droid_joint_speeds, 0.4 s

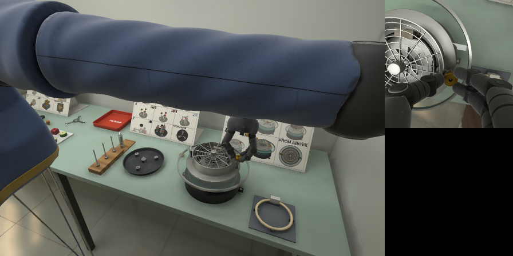R joints 67 84 -78 113 -80 -6 -160, 536 -619 188, -1 1 -100, 14 -99 -1, 14, tips 0 -19 177, 15 17 178, -15 17 178. Torso joints 912. Base. Camera -155 -699 725, 79 31 -53, 37 -93 0

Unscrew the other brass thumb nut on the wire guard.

[-0.03, 0.00, 0.04, 0.01, 0.00, -0.03, 0.79, 0.89, 0.000, -0.033, 0.011, 0.000, 0.023, 0.007, 0.000, 0.025, 0.008, 0.000, 0.000, 0.000, 0.000]
